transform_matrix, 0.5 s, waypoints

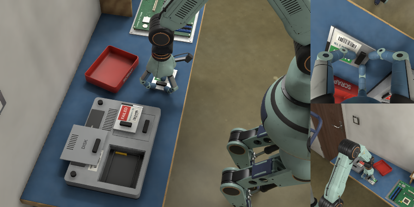R 401 72 8, 0 0 -100, 2 100 0, 33, tips 0 -25 132, 21 12 132, -21 12 132. Base. Camera 182 904 1052, 17 -58 -80, -96 -27 0
matrix: -1.000 0.020 -0.002 0.401 0.020 1.000 -0.004 0.072 0.002 -0.004 -1.000 0.008; gripper: 0.033; thumb: 0.000 -0.025 0.132; index: 0.021 0.012 0.132; middle: -0.021 0.012 0.132
base: 0.000 0.000 0.000

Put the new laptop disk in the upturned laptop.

matrix: -1.000 0.030 0.000 0.400 0.030 1.000 -0.004 0.072 0.000 -0.004 -1.000 0.006; gripper: 0.000; thumb: 0.000 -0.011 0.126; index: 0.006 0.003 0.123; middle: -0.006 0.004 0.123
base: -0.001 0.000 0.000
